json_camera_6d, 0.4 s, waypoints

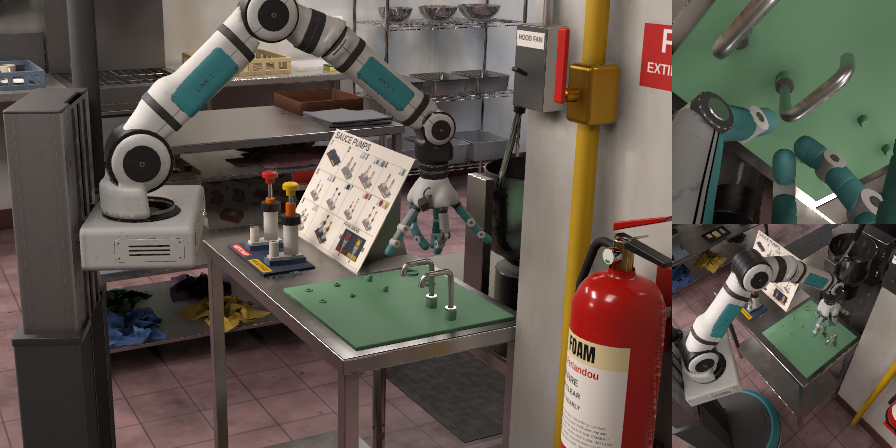R 201 44 2004, 2 95 30, -33 -28 90, 19, tips 0 -21 144, 112 -36 130, 9 13 145, -9 13 145, -109 -35 133. Base. Camera 756, 0 -96 -28
{"arm": {"position": [0.201, 0.044, 2.004], "rotation": [-0.943, 0.117, -0.311, -0.332, -0.281, 0.900], "gripper": 0.019, "thumb": [0.000, -0.021, 0.144], "index": [0.112, -0.036, 0.130], "middle": [0.009, 0.013, 0.145], "ring": [-0.009, 0.013, 0.145], "little": [-0.109, -0.035, 0.133]}, "base": [0.000, 0.000, 0.000]}

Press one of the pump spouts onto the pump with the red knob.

{"arm": {"position": [0.200, 0.049, 2.007], "rotation": [-0.942, 0.123, -0.313, -0.335, -0.277, 0.900], "gripper": 0.020, "thumb": [0.000, -0.021, 0.146], "index": [0.112, -0.037, 0.129], "middle": [0.012, 0.017, 0.146], "ring": [-0.012, 0.016, 0.146], "little": [-0.113, -0.036, 0.129]}, "base": [0.000, 0.000, 0.000]}
